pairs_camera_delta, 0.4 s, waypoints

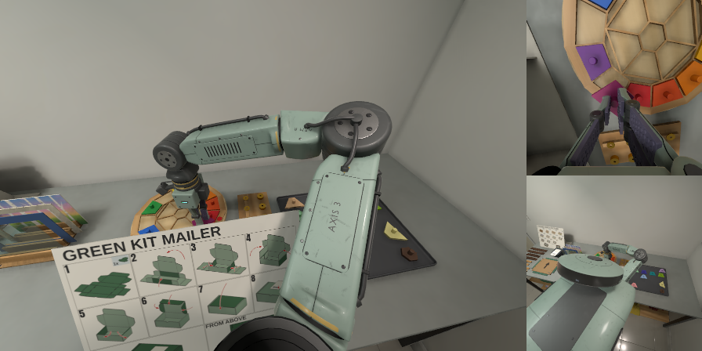R -196 132 575, 1 77 64, 2 -64 77, 10. Base. Camera 1349, 0 -77 -64

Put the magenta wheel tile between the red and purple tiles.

position x=-13 y=+9 z=+2 rotation rx=+0.0 ry=-1.8 rz=-0.8 grip=-10 | base forward=+0 left=+0 turn_left=+0.0
